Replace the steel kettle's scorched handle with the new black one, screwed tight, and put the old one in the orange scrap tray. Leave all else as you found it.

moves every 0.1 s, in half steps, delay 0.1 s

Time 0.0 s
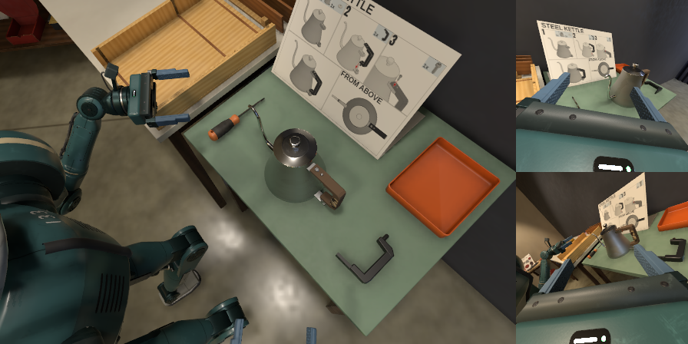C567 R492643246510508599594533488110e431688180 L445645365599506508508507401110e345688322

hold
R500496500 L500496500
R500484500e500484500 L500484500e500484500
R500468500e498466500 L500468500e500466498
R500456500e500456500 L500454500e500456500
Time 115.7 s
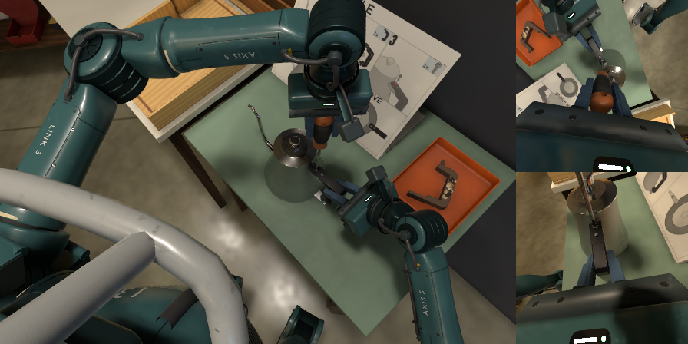C567 R523669312446561558574501568022e559657209 L516623320501600500403500525031e442580328

L502504500500610502500
L500496500500562500500
L498488500500504500500
L498488500500444502500
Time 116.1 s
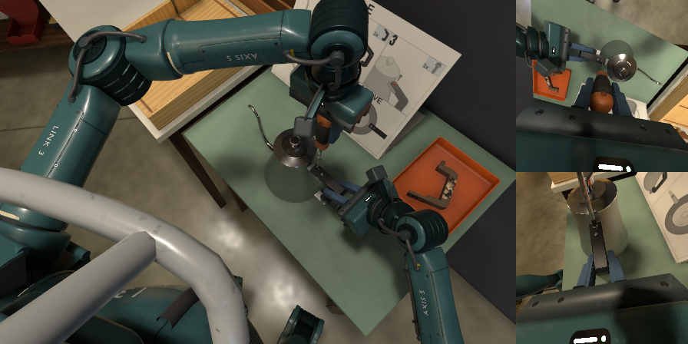C567 R523669312446561558574501568022e559657209 L516622320501600500424500565031e442580328

L498494500500402502500e500486498
L496498501500386500500
L496498501500382498500
L496500499500382500500
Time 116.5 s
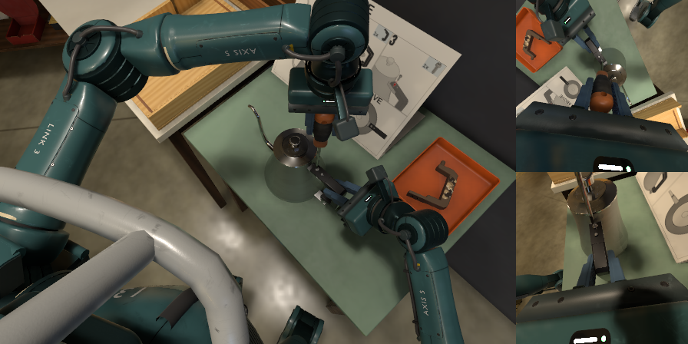C567 R523669312446561558574501568022e558657209 L516621320500600500400500492031e441578328

L496500499500382500500
L497500497500382500500
L497498497500382500500e493482498
L499498496500382500500
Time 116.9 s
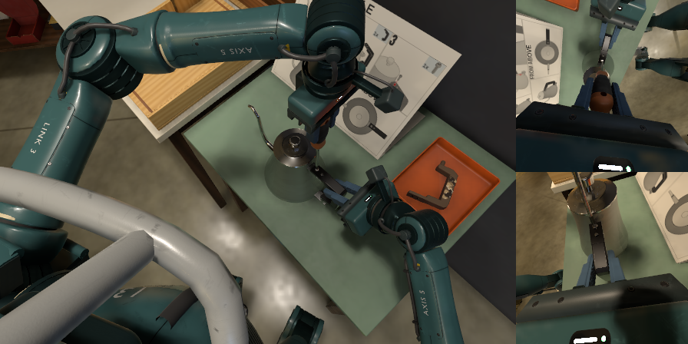C567 R523669312446561558574501568022e558657209 L515621320500600500443500418031e440575327

L499500496500380500500
L501500496500380500500
L501500496500380500500
L501498496500382500500
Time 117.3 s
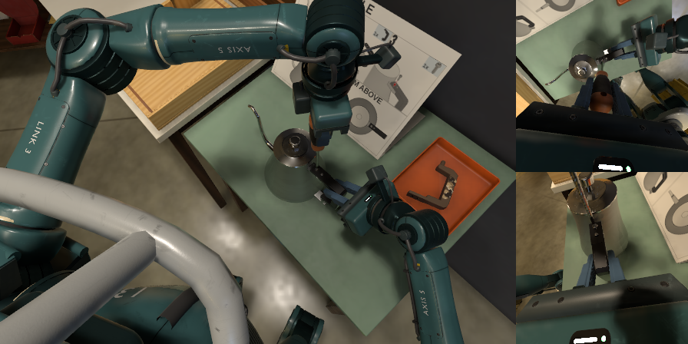C567 R523669312446561558574501568022e559657209 L515622319500600500529500404031e440573327

L503498497500382500500
L503498497500382500500
L503500497500382500500
L504500499500380500500
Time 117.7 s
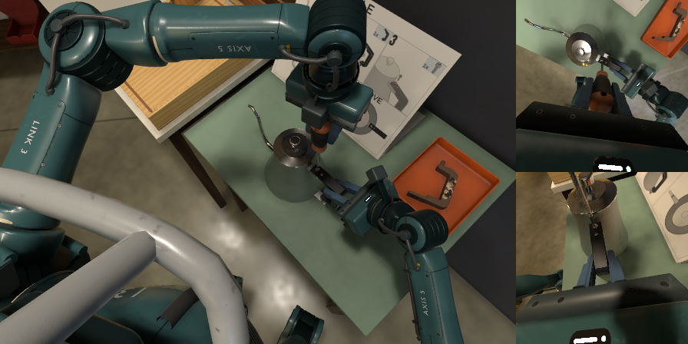C567 R523669312446561558574501568022e559657209 L515621319500600500588500452031e440571326

L506500499500380500500
L504498501500380500500
L504498501500384500500e504476491
L503500503500398500500
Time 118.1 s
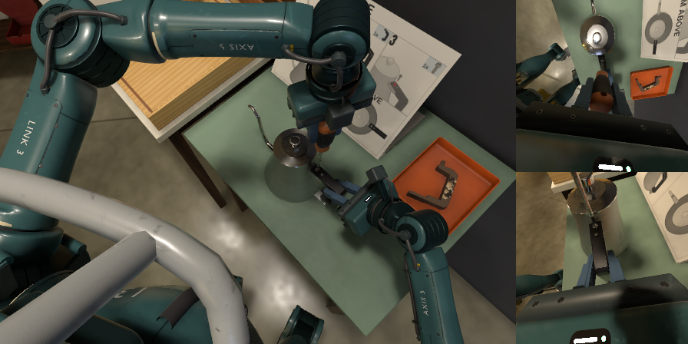C567 R523669312446561558574501568022e558657209 L517622318500600500588500547031e441566324

L502498501500418500500
L500500502498452500500
hold
L500500500500498500500
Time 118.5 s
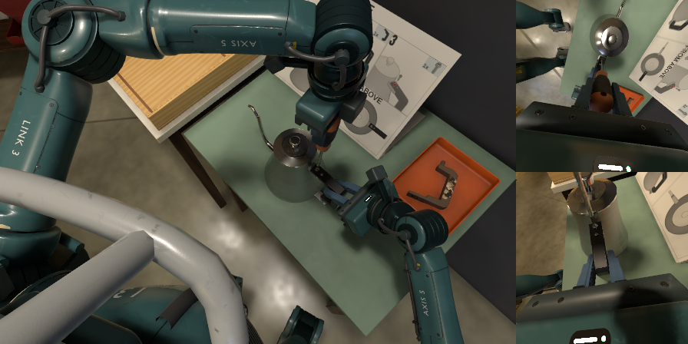C567 R523669312446561558574501568022e558657209 L517622319500600500563500577031e441564324

hold
hold
L500508498
L501514498500508500500
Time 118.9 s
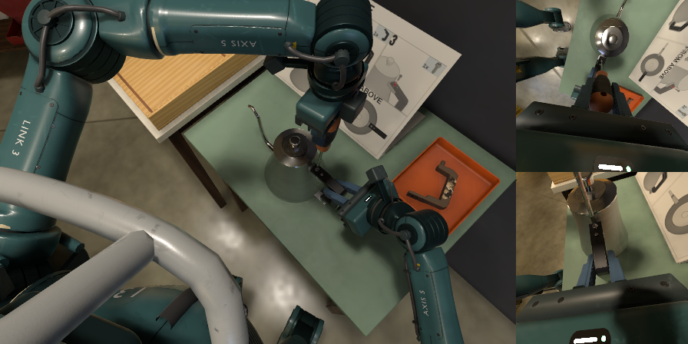C567 R523669312446561558574501568022e558657209 L517622319500600500563500578031e441564324

L500512498500548500500
L497506497500592500500
L495502497500614500500
L495504497500618500500
